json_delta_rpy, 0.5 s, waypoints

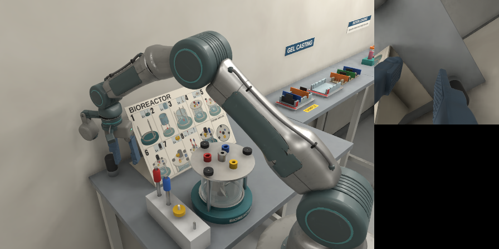R 677 156 110, 0 0 -100, 78 62 0, 52. Base. Camera -100 491 698, 67 -56 -49, -66 -75 -4

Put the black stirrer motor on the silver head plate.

{"arm": {"position": {"x": 17.4, "y": 9.9, "z": 2.8}, "rotation": {"roll": -1.5, "pitch": -1.1, "yaw": 15.8}}, "base": {"forward": 0.1, "left": 0.2, "turn_left": 0.0}}
